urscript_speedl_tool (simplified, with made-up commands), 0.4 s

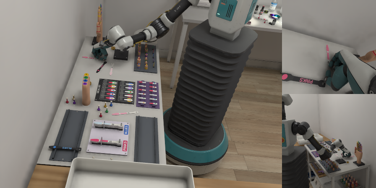R -149 856 1350, 3 100 -2, -84 3 54, 4, tips 18 33 106, 18 61 107, 6 44 74, -10 40 66, -22 39 59. Base. Camera 854, 7 63 78, 99 -11 0

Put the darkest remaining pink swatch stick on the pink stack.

speedl(in_tool([0.093, -0.025, 0.001, 0.00, 0.00, 0.00]), a=5)
rq_move(244)
set_thumb([0.000, 0.000, 0.000])
set_index([-0.002, 0.000, 0.001])
set_middle([0.000, 0.000, 0.000])
set_ring([0.000, 0.000, 0.000])
set_little([0.000, 0.000, 0.000])
set_base([0.000, 0.000, 0.000])
